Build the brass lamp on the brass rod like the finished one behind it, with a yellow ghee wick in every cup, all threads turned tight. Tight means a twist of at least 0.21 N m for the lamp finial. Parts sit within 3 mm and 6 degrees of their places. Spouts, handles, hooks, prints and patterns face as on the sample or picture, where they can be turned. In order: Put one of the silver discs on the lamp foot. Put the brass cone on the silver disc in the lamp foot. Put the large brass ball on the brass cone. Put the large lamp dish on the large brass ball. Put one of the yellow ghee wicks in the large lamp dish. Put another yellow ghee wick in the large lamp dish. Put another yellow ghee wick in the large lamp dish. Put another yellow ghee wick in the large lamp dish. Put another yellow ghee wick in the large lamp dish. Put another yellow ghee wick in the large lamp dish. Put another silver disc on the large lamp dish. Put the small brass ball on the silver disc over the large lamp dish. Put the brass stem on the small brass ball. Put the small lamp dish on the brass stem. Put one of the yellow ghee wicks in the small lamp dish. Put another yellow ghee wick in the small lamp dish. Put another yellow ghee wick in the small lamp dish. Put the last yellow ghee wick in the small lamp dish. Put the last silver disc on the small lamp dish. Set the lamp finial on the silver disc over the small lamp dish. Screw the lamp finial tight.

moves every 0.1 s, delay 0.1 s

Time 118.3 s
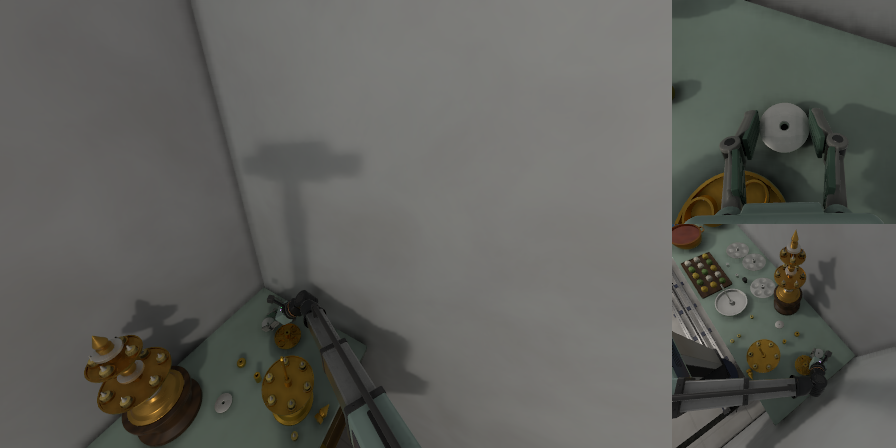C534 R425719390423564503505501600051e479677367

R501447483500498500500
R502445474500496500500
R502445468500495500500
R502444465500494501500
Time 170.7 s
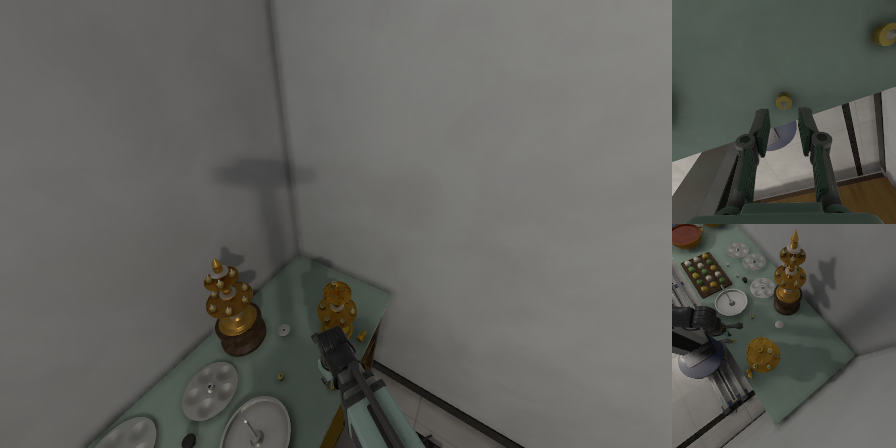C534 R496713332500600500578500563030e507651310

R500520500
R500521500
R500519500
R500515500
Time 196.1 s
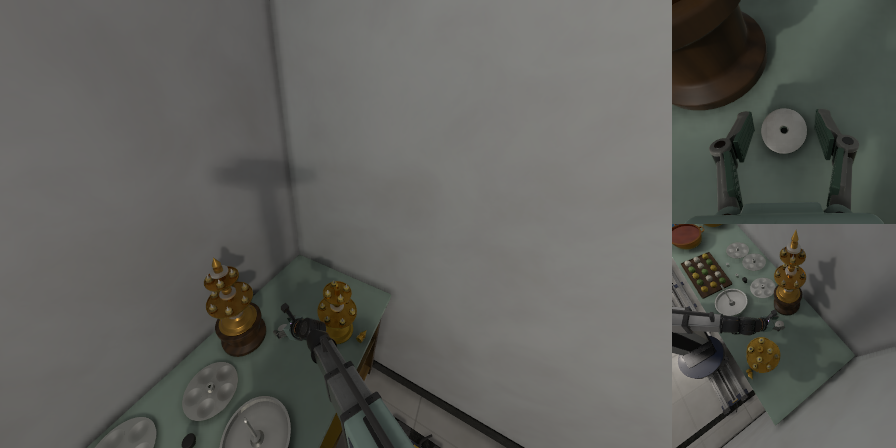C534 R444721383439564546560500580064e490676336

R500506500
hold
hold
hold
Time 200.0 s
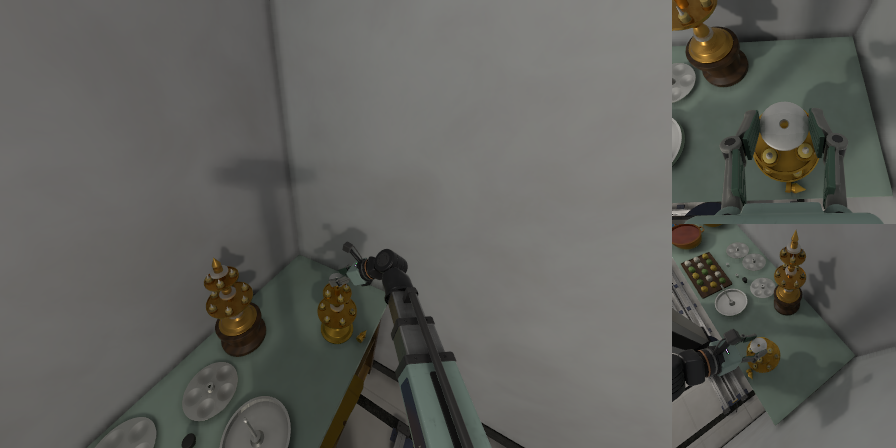C534 R500650387435564540552500585051e539617339

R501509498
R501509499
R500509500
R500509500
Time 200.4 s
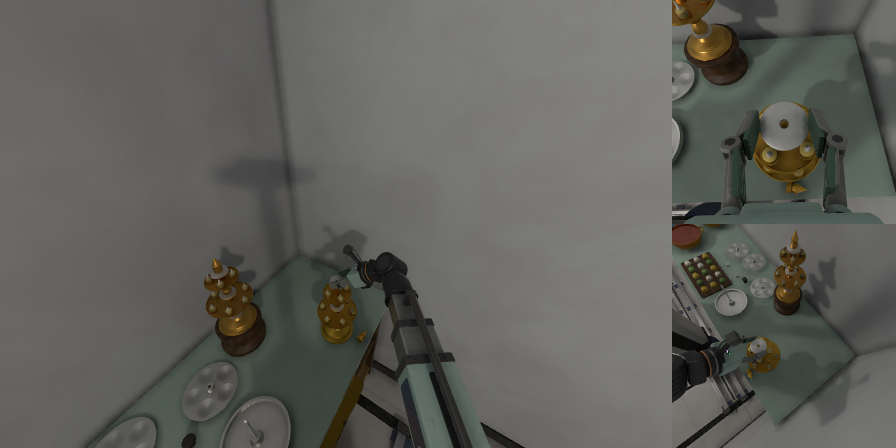C534 R501653386435564540552500585051e540620339

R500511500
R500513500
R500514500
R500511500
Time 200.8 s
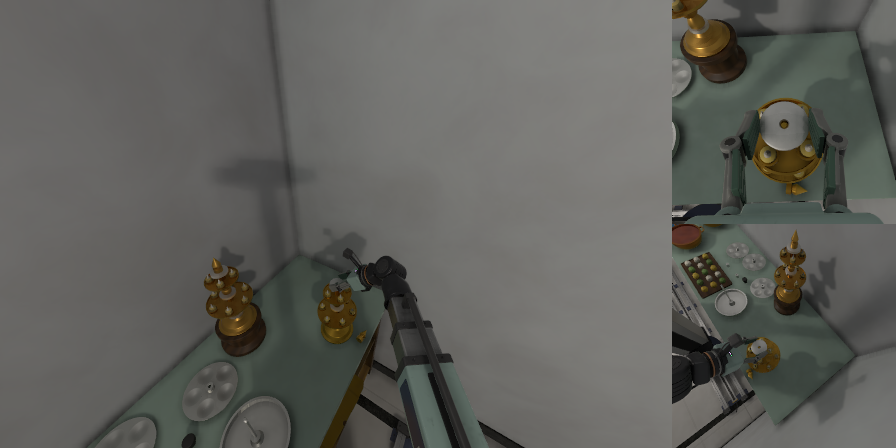C534 R501658386435564540552500585051e540623339

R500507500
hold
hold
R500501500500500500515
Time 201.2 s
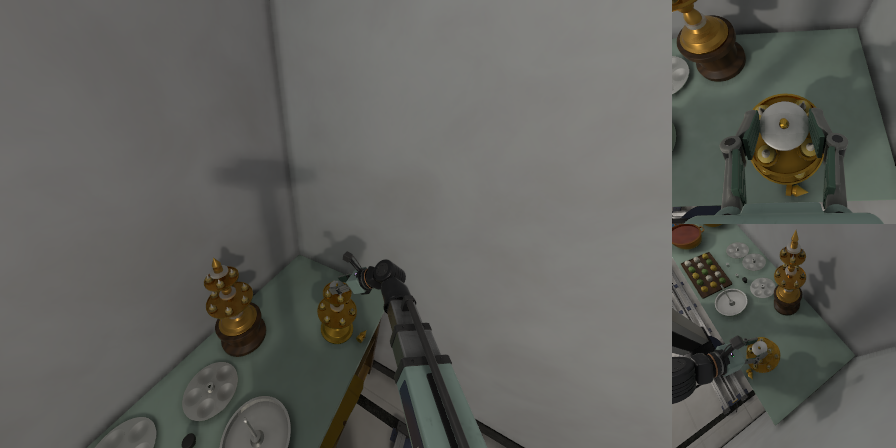C534 R501659390434564539551500586051e540625342

hold
hold
R500501500
hold
hold
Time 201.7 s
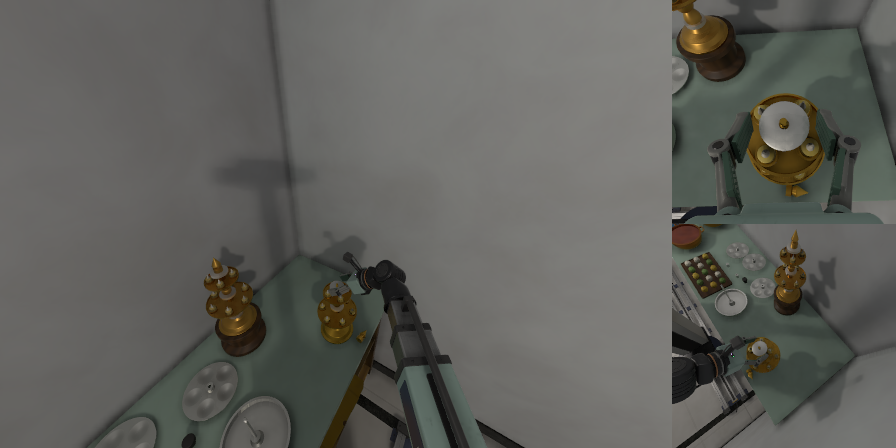C534 R501660386434564540552500585066e540625339

R501499500
R504495497
R510490494
R516484490
R520480488
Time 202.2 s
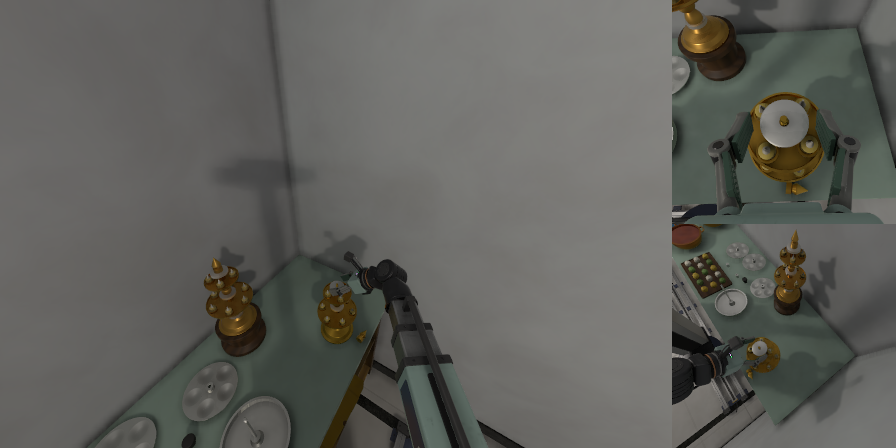C534 R502659385434564540552500585066e541624338

R519481488
R514485491
R508492495
R503496498
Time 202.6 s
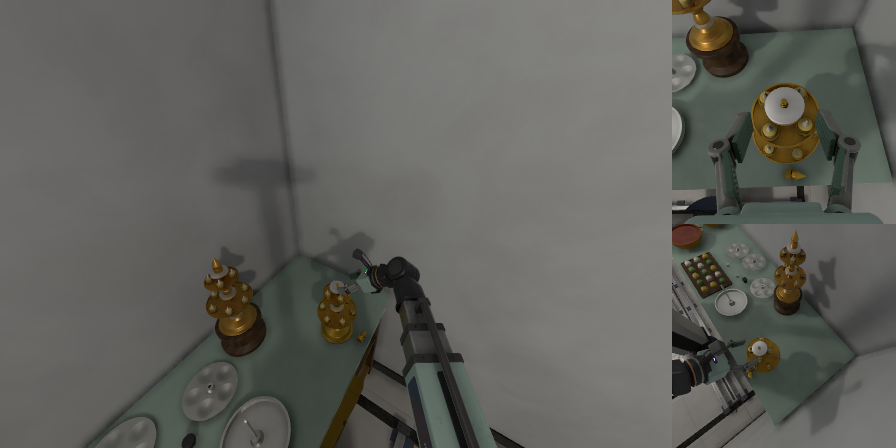C534 R509651385434564539551500586066e547618337

hold
hold
hold
B504500500
B516500500
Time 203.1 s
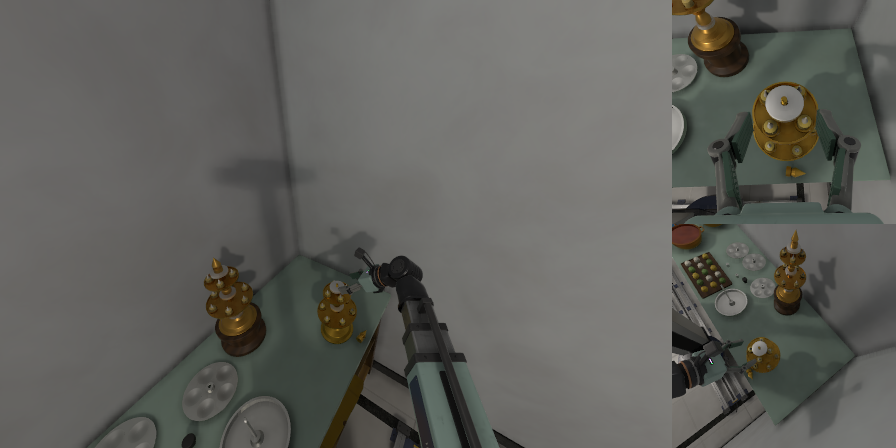C534 R509651381434564540552500585066e547618334

B532500500
B545500500
R501501502 B552501501
B551501501
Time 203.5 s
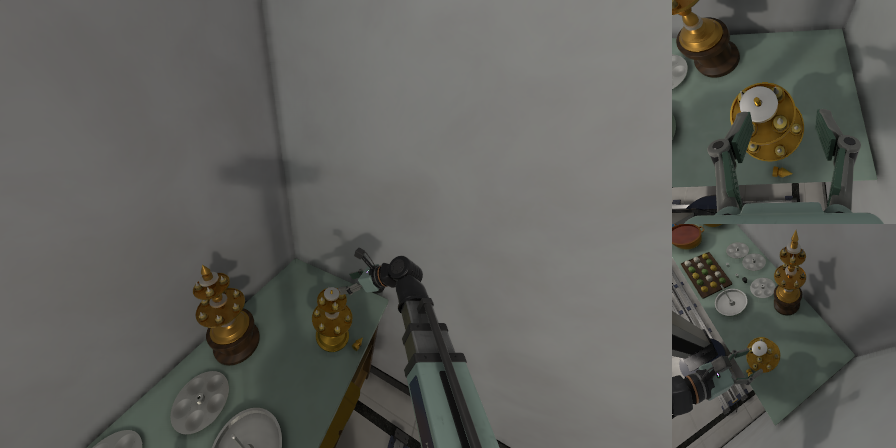C534 R512648384435564540553500585066e549614337

B544500500
B531500500
B514500500
hold
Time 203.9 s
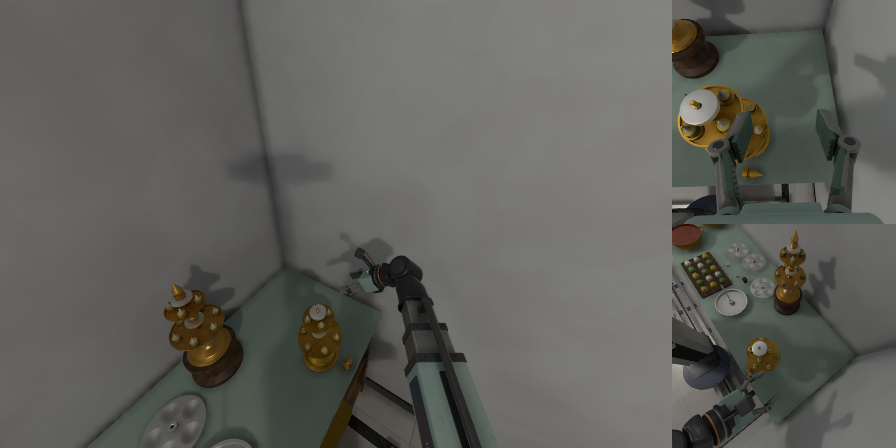C534 R511650383434564539552501585066e548616336

hold
hold
hold
hold
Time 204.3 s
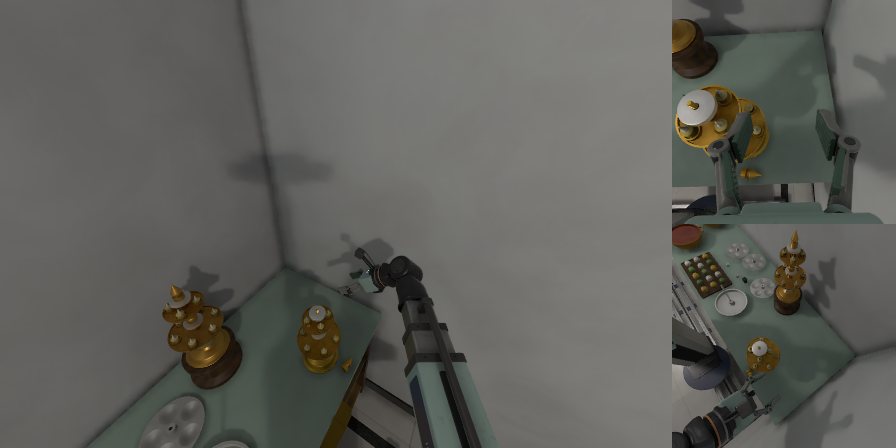C534 R511650382434564540552500585066e548616335

R506505495500496500474
R514512489500492499500
R525521481499486498500
R532527475499481498500
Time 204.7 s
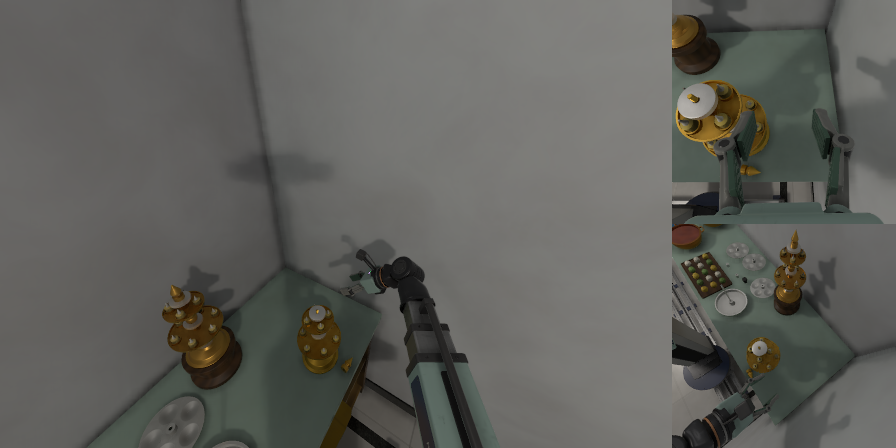C534 R514652380433565536547500588040e553619335

R536530472499478497500
R537532471499476497500
R535532471499476497500
R531533472499476497500
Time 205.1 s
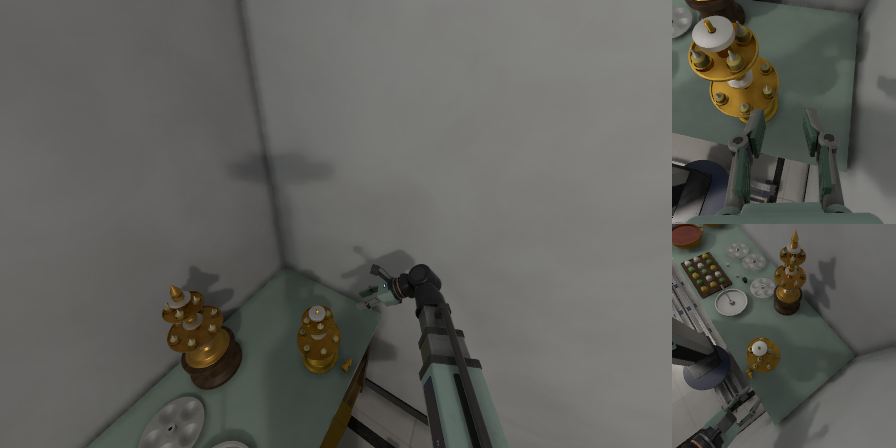C534 R526663370428567517522500598040e565627336

R524534474499476497500
R518534476500476496500
R511535478500476496500
R505535479500476496500
